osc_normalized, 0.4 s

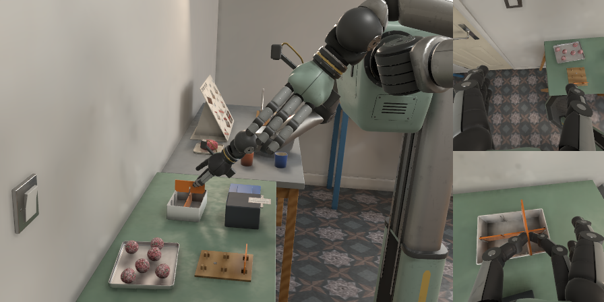R 514 -312 97, 65 -26 -72, -25 -96 12, 0, tips 0 -8 143, 23 78 145, 0 5 146, -23 78 145. L 379 436 495, 60 -5 -80, -22 -97 -11, 126, tips 0 76 145, 23 -74 147, 0 -74 147, -23 -74 147. Base. Camera 492 1367 754, -4 -95 -31, -100 3 5

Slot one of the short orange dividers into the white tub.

[-0.002, 0.000, -0.100, 0.000, 0.000, 0.000, 1.00, 0.000, 0.000, 0.000, 0.000, 0.000, 0.000, 0.000, 0.000, 0.000, 0.000, 0.000, 0.000, 0.000, 0.000, 0.000, 0.000, 0.000, 0.000, -1.00, 0.000, 0.000, 0.000, 0.000, 0.000, 0.000, 0.000, 0.000, 0.000, 0.000, 0.000, 0.000, 0.000, 0.000, 0.000]
